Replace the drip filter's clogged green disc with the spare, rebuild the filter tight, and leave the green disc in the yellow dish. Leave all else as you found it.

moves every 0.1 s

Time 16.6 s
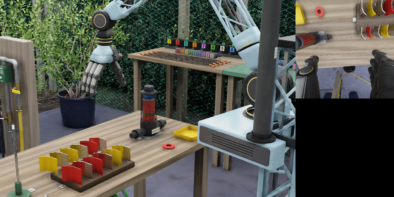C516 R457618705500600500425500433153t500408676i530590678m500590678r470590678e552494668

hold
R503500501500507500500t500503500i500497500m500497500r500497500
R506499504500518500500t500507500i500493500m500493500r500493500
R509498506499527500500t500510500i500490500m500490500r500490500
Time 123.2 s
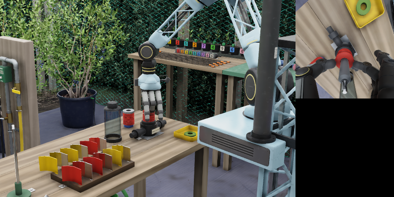C516 R503655734500600500525500403045t500464659i530596676m500532660r470595676e583507707

R500506500
R500502500
hold
hold
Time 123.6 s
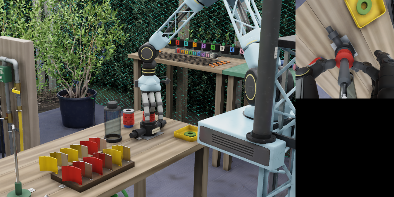C516 R503657734500600500525500403045t500464659i530596676m500532660r470595676e583508708

Rt500504501i500499501m500493499r500499500
Rt500493511i500498501m500506511r500498501
Rt500471519i500496502m500531520r500497501
Rt500452517i500496502m500553518r500497501
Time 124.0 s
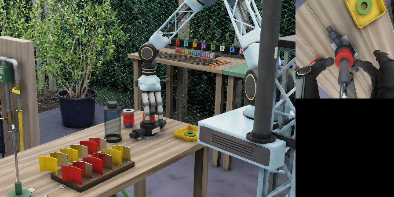C516 R503656734500600500525500403076t500450673i530593677m500549676r470593677e583508708

Rt500455508m500550507r500497501
Rt500471501i500498501
Rt500487498
Rt500493498
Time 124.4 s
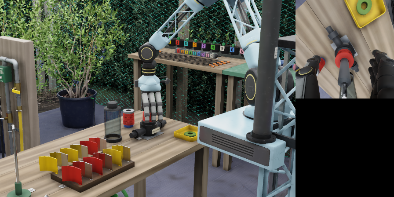C516 R503657734500600500525500403153t500412677i530591678m500589678r470591678e583508708

Rt500494498
R500496500t500500498i500496500m500496500r500496500
R500489500t500505499i500492500m500492500r500492500
R500480500t500510500i500490500m500489500r500490500
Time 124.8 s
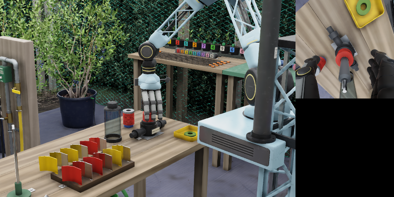C516 R503654734500600500525500403147t500413676i530585679m500583678r470585678e583507707

R500474500t500511500i500490500m500489500r500489500
R500469500t500510500i500490500m500490500r500490500
R500466500t500507500i500490500m500490500r500489500
R500463500t500506500i500490500m500489500r500489500
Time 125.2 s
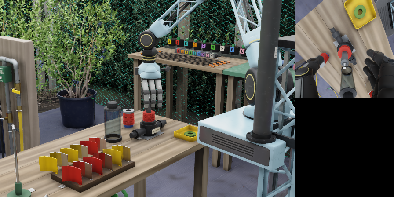C516 R503642734499600501525501403126t500423676i530574679m500572678r470573678e588501702

R500463500t500506499i500490499m500488500r500489500e513488488
R498464503499498499500t500507499i500489499m500488500r500489500e511491491
R494466507499494500500t500507500i500489500m500488500r500489500e507495495
R488471511500490500500t500508500i500489500m500489500r500488500e504500500
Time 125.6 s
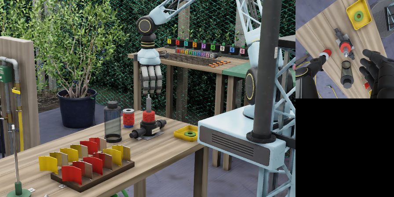C516 R501625736500600500531500405102t500431676i530560678m500557678r470558678e592497697

R485476516500486500500t500509500i500489500m500495500r500489500
R481483520500482500500t500510500i500495500m500495500r500495500
R478490525500479500500t500510500i500495500m500496500r500495500
R475496526500476500500t500510500i500496500
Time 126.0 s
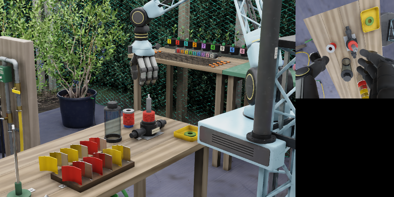C516 R493619745500600500555500417086t500441676i530552678m500550678r470550678e591501703

R474500528500475500500t500499500i500499500m500499500r500499500
R475504526500476500500t500502500i500497500m500497500r500497500
R477510523500479500500i500499500m500499500r500499500
R480517521501481501500t500504500
